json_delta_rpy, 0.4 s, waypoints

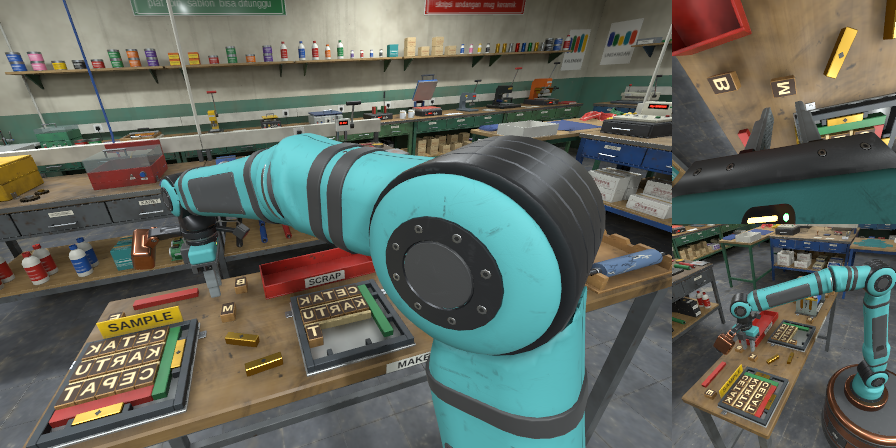R 702 232 89, -1 0 -100, -99 16 1, 32. Camera 71 209 498, 82 -37 -43, -43 -90 -5

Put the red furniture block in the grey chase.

{"arm": {"position": {"x": 90.6, "y": 84.4, "z": -14.5}, "rotation": {"roll": 0.3, "pitch": -0.3, "yaw": 0.5}}}
